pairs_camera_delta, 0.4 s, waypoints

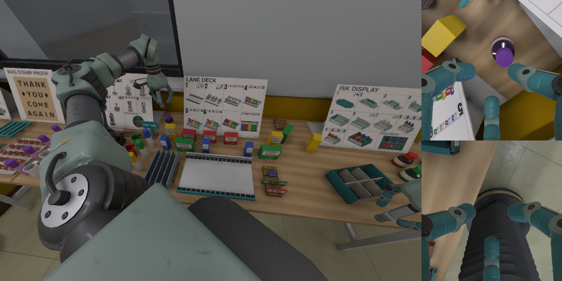R 487 201 384, 0 68 74, -23 72 -66, 40, tips 0 -28 147, 24 14 146, -24 14 147. L -243 -192 717, 1 69 72, -93 -25 25, 39, tips 0 28 146, 24 -14 147, -24 -14 146. Base. Head 39 47. Camera 1408, 0 -68 -73

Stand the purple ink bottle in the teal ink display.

R: position x=+0 y=+0 z=+0 rotation rx=+0.0 ry=-0.1 rz=+0.1 grip=+1 thumb thumb_x=+0 thumb_y=+0 thumb_z=+0 index index_x=+0 index_y=+0 index_z=+0 middle middle_x=+0 middle_y=+0 middle_z=+0 | L: position x=-10 y=+25 z=+66 rotation rx=+1.1 ry=-4.0 rz=-3.6 grip=+1 thumb thumb_x=+0 thumb_y=+1 thumb_z=+0 index index_x=+0 index_y=+0 index_z=+0 middle middle_x=+0 middle_y=+0 middle_z=+0 | base forward=+0 left=+0 turn_left=+0.0 | head pan=-0.1 tilt=+0.0
